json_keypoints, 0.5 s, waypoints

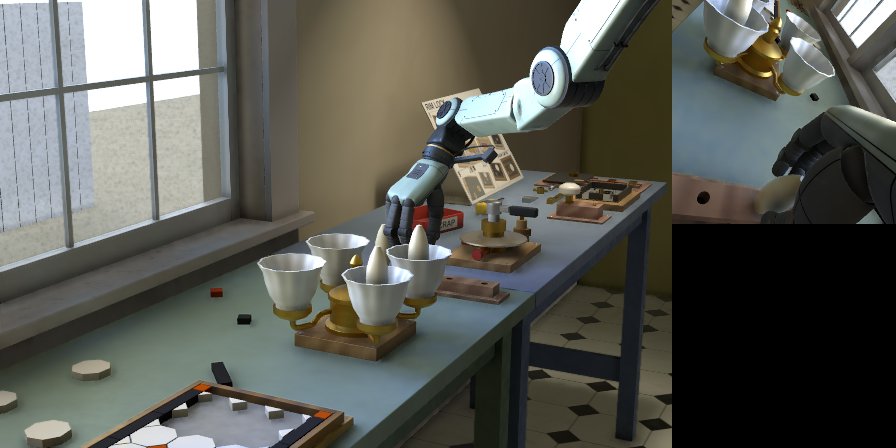R 379 -468 883, 0 0 -100, 84 54 0, 38, tips 19 27 148, 30 84 150, 8 85 150, -13 48 80. Base. Camera 712 1388 1377, -9 -97 -23, -100 10 0
{"arm": {"points": [379.6, -468.0, 1003.4, 354.9, -484.0, 883.5, 403.7, -452.5, 883.3], "thumb": [19.3, 27.3, 148.3], "index": [30.4, 84.1, 150.1], "middle": [7.8, 84.8, 149.9], "ring": [-13.3, 48.0, 80.0]}, "base": [0.0, 0.0, 0.000]}

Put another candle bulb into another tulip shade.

{"arm": {"points": [379.8, -468.7, 1003.6, 366.7, -476.7, 883.7, 392.0, -460.3, 883.6], "thumb": [21.3, 55.4, 141.7], "index": [28.6, 65.0, 146.5], "middle": [7.8, 66.5, 145.2], "ring": [-13.3, 48.0, 77.0]}, "base": [0.1, 0.0, 0.000]}
